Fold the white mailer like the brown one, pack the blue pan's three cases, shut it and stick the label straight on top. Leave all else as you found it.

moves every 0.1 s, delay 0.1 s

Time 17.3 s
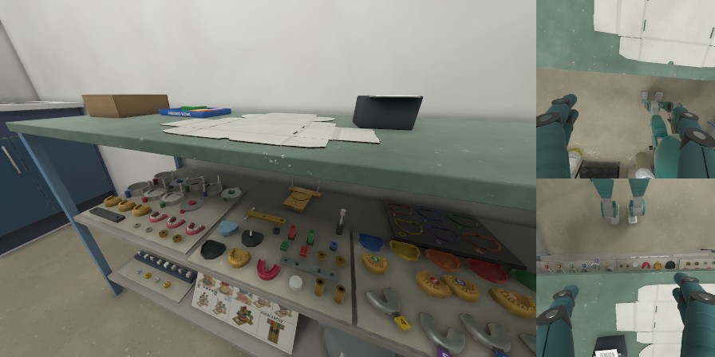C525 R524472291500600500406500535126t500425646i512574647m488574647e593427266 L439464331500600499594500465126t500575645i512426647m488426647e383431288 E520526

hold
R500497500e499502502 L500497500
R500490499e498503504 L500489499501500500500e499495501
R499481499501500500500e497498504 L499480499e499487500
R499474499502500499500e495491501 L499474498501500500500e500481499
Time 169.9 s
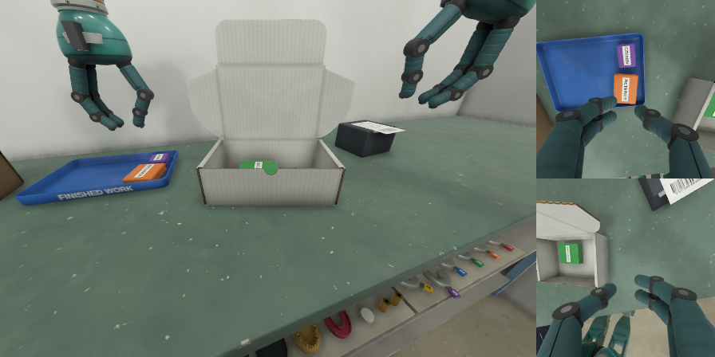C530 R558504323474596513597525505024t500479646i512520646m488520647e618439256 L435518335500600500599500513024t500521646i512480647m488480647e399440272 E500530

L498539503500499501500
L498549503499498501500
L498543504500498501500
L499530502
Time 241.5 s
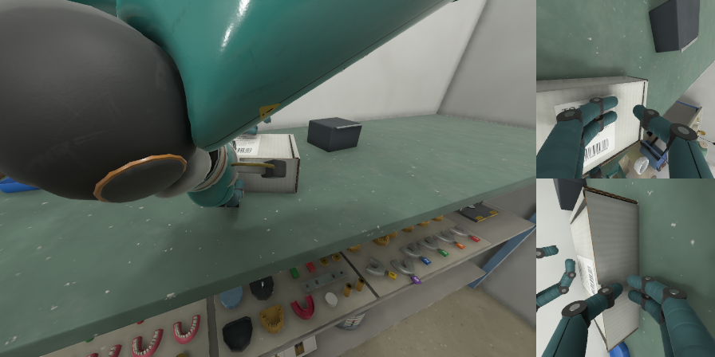C530 R485537316503559581498581441006t500487646i512511646m488510647e548469287 L496524351559581499581441494020t500519645i512482647m488481647e425477286 E500530

L499510498
Rt500501499 L499507491
L499504484
L499503486
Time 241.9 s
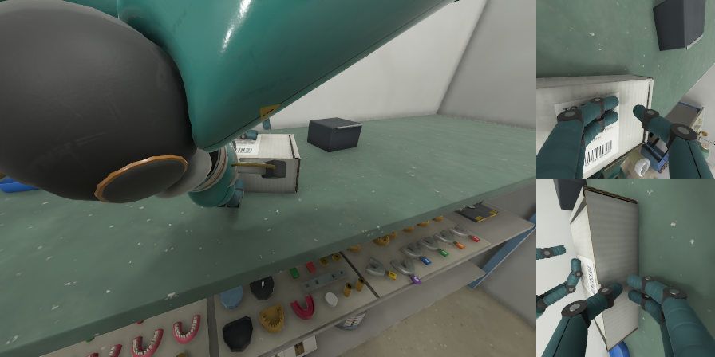C530 R485537316503559581498581441006t500488646i512511646m488510647e548469287 L496526348559581500581441494018t500519645i512483646m488483646e421479285 E500530

L499503493
L500502498i500498501m500498501
Lm500497501
hold
Li500497501
Lm500496501
R500500499 Li500496502m500496502
Lm500495502
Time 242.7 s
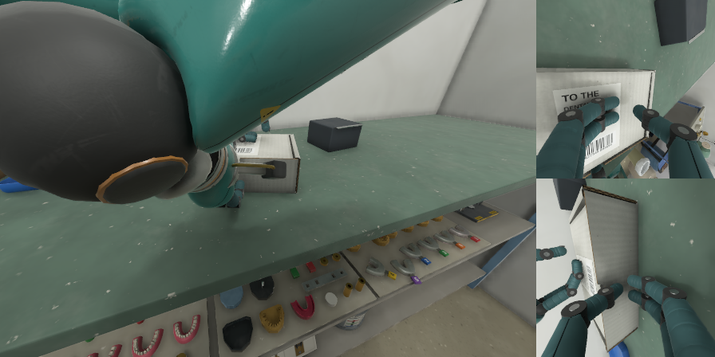C530 R485538316503559581498581441005t500488645i512511646m488510647e548469287 L496526346559581500581441494018t500519645i512484646m488484646e419479284 E500530

hold
Li500496501
Lm500495502
L500503496
L499503487i500496501
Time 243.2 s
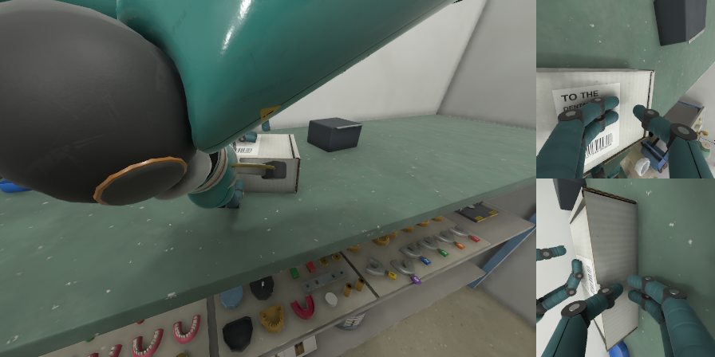C530 R485538316503559581498581441005t500488645i512511646m488510647e548469287 L496526346559581500581441494019t500519645i512483647m488483647e419479284 E500530

L499504479i500496501
L499504476m500495501
L499504476m500494501
L499504476
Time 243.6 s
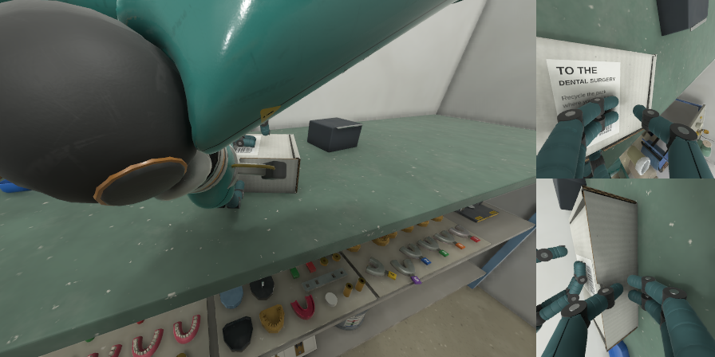C530 R485538316503559581498581441005t500488645i512511646m488510647e548469287 L495526337559581500581441494019t500519645i512482647m488483647e410480281 E500530

L499501480
L499494488
L496490500
L490491517i500501500m500499500
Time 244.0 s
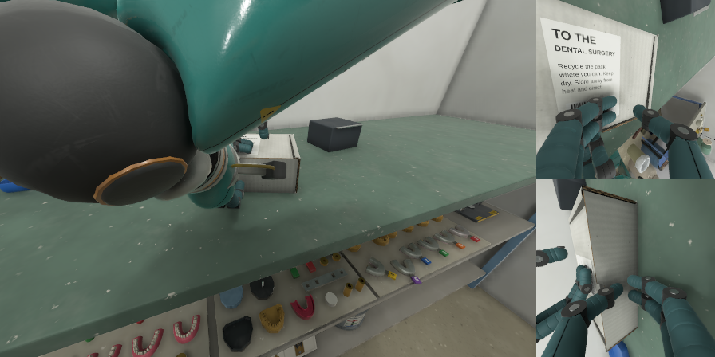C530 R485537316503559581498581441005t500488645i512511646m488510647e548469287 L494524331559581500581441494023t500519645i512479647m488478648e406479280 E500530

L484496529i500502499m500503499
L482498533i500503499m500504499
L482499533
L482499533
